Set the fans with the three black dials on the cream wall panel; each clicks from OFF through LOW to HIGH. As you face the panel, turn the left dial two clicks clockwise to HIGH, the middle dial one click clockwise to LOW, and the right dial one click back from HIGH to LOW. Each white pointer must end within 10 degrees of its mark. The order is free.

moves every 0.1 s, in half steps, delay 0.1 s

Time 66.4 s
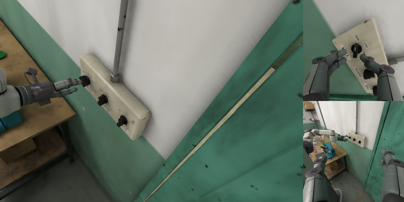C548 R497576197493524597600497508126t500425646i512574647m488574647e452632097 L461630367569524568550416479030t500523646i512477647m488476647e329604350

L516496515t500494500i500505500m500505500
L511496512t500494500i500505500m500505500
L505496507t500494500i500505500m500505500
L502496504t500494500i500505500m500505500
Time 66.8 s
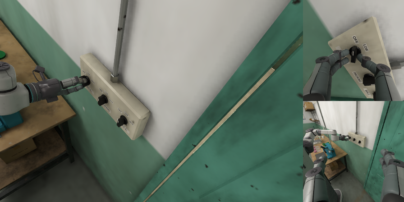C548 R497576197493524597600497508126t500425646i512574647m488574647e452632097 L465630371569524568550416479017t500516646i512482647m488482647e333605352

Lt500495500i500505500m500505500
Lt500494500i500505500m500505500
Lt500500499i500505500m500505500
Lt500498499i500501500m500501500
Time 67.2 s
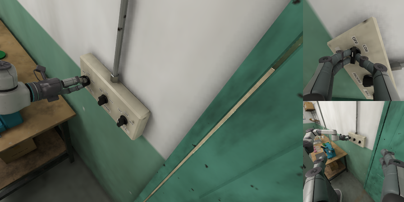C548 R497576197493524597600497508126t500425646i512574647m488574647e452632097 L465630371569524568550416479008t500512646i512487647m488486647e333605353

L499498499t500486494i500509496m500510496
Lt500474486i500517491m500518491
Lt500467479i500524487m500525487
L497498497501500501500
